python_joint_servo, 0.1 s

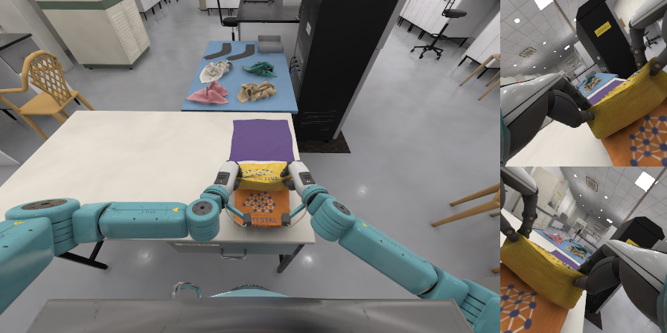R joints 13 35 -48 123 -24 -53 68, 454 -111 964, 51 21 -84, 85 6 53, 3, tips 16 34 124, 22 50 126, 6 53 125. L joints 50 32 -92 118 -24 -75 97, 453 38 964, 51 -20 -84, -85 6 -53, 2, tips 16 -34 125, 22 -51 126, 9 -51 126. Torso joints 398. Base. Head 0 52. Camera 115 0 1448, 62 0 -79, 0 -100 0
right.servo_j([0.224, 0.616, -0.835, 2.143, -0.422, -0.920, 1.193])
right.gripper.move(0.003)
right.move_thumb(0.016, 0.034, 0.124)
right.move_index(0.022, 0.050, 0.126)
right.move_middle(0.006, 0.053, 0.125)
left.servo_j([0.870, 0.550, -1.599, 2.051, -0.424, -1.318, 1.700])
left.gripper.move(0.002)
left.move_thumb(0.016, -0.034, 0.125)
left.move_index(0.022, -0.051, 0.126)
left.move_middle(0.009, -0.051, 0.126)
torso.move(0.398)
base.move(0.000, 0.000, 0.000)
head.move(0.000, 0.906)

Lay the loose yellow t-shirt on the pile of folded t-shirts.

right.servo_j([0.143, 0.620, -0.849, 2.138, -0.574, -0.872, 1.272])
right.gripper.move(0.000)
right.move_thumb(0.019, 0.070, 0.107)
right.move_index(0.018, 0.024, 0.112)
right.move_middle(0.005, 0.043, 0.119)
left.servo_j([0.811, 0.552, -1.637, 2.046, -0.547, -1.327, 1.745])
left.gripper.move(0.000)
left.move_thumb(0.020, -0.070, 0.107)
left.move_index(0.019, -0.027, 0.114)
left.move_middle(0.005, -0.039, 0.119)
head.move(-0.002, 0.906)
